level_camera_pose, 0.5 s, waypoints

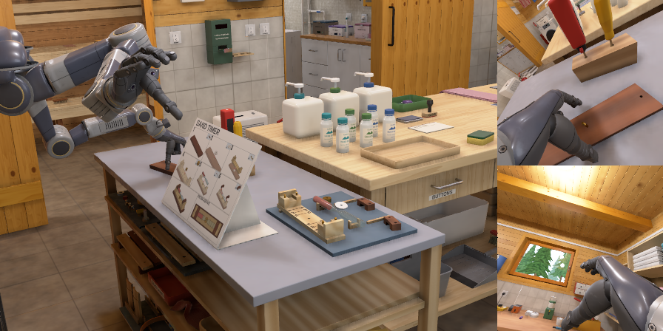R -140 175 1007, 74 28 -62, 0 -91 -41, 96, tips 15 -12 123, 21 106 124, 4 106 125, -13 107 122, -28 104 102. L -290 651 2091, 10 99 -10, -72 0 -69, 93, tips 15 8 124, 24 -98 127, 6 -102 125, -10 -40 66, -22 -39 60. Base. Camera 1494, -1 31 95, 100 5 0
R465544502574528438500409459096t500500500i500500500m500500500r500500500l500500500 L428663773510599490428500431093t500500500i500500500m500500500r500500500l500500500 B500500500

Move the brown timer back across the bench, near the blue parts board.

L428664773510599490428500431087t500494500i500499499m500505500l501500500
